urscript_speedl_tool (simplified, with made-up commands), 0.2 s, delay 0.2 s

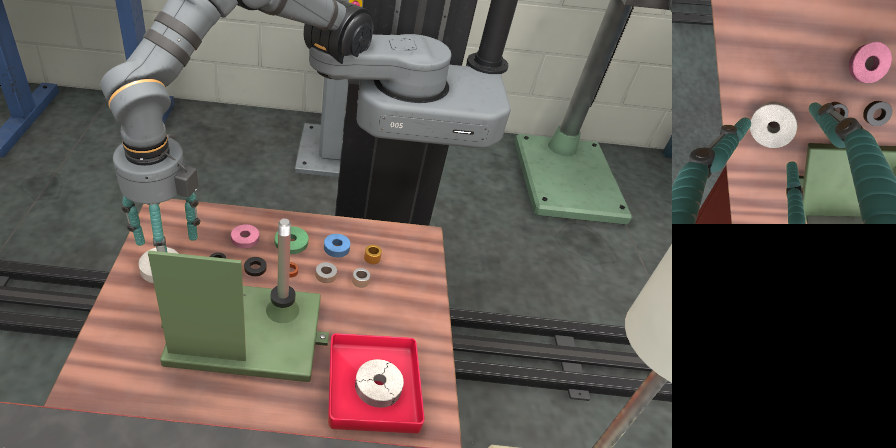R -238 722 711, 2 100 1, 75 -2 66, 87. Base. Camera 1499, 5 67 74, 100 -8 0

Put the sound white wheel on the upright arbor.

speedl(in_tool([0.000, 0.000, 0.000, 0.00, 0.00, 0.00]), a=5)
rq_move(81)
set_base([0.000, 0.000, 0.00])
